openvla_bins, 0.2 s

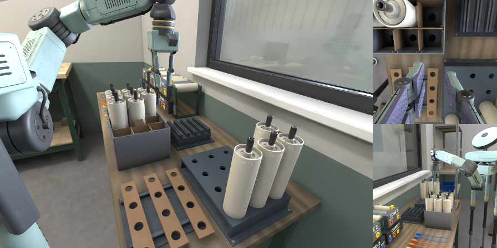R -77 -144 582, -6 89 45, 89 -15 42, 28. Base. Camera 403, 5 -90 -44

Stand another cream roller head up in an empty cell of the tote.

163 137 116 128 128 128 59 128 128 128
